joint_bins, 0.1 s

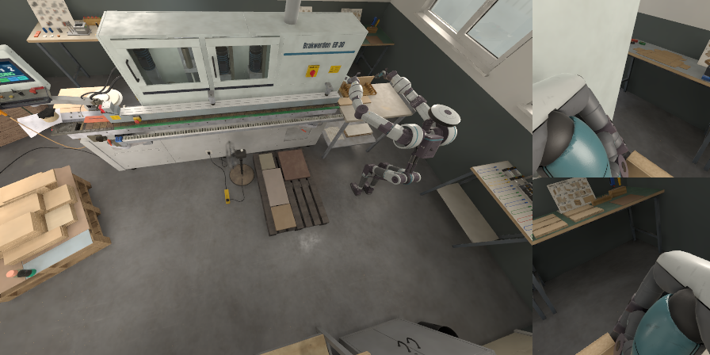R joints 117 9 -70 37 42 -52 94, 1168 -55 1018, 46 48 -74, 71 -71 -2, 0, tips 29 53 100, 26 56 153, 9 54 93. L joints 113 37 -70 54 39 -47 97, 1132 416 1018, 63 -33 -71, -55 -83 -11, 0, tips 30 -55 100, 26 -61 154, 9 -55 93. Torso joints 355. Base. Camera -801 1810 2396, 43 -14 -89, -15 -99 9

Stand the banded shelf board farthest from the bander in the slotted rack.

128 127 129 123 130 130 124 0 128 128 128 128 128 128 128 128 128 128 127 129 123 130 130 124 0 128 128 128 128 128 128 128 128 128 128 128 128 128
